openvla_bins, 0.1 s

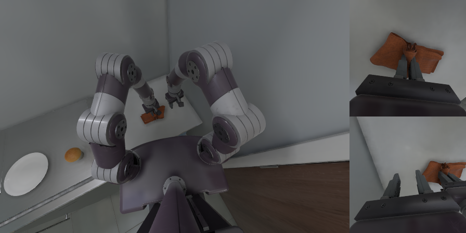R -1 -78 746, 0 42 91, -83 50 -23, 42. L -147 -23 812, 1 43 90, -87 45 -21, 11. Base. Camera 919, 0 -43 -90

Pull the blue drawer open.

128 128 128 128 119 109 115 128 123 117 128 128 128 19 128 128 128
